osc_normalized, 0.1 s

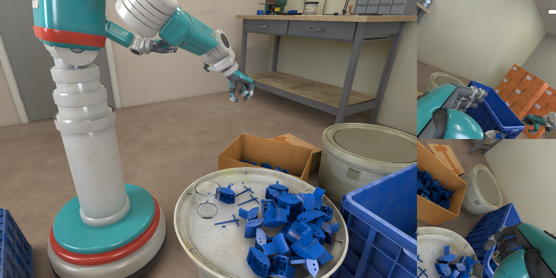R 327 -310 580, -3 -12 -99, 98 -19 0, 10, tips 11 17 72, 11 44 73, 4 29 49, -6 26 44, -14 26 40. L 336 94 693, -29 -96 2, -96 29 -2, 63, tips 10 8 81, 14 -69 82, 3 -70 83, -8 -70 80, -19 -69 68. Camera -160 -778 794, 56 70 -44, 78 -62 0

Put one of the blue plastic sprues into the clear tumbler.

[-0.002, -0.002, -0.021, 0.000, 0.000, 0.000, 0.71, 0.000, 0.000, 0.000, 0.000, 0.000, 0.000, 0.000, 0.000, 0.000, 0.000, 0.000, 0.000, 0.000, 0.000, 0.000, 0.000, 0.001, -0.021, 0.000, 0.000, 0.000, -1.00, 0.000, 0.000, 0.000, 0.000, 0.000, 0.000, 0.000, 0.000, 0.000, 0.000, 0.000, 0.000, 0.000, 0.000, 0.000]
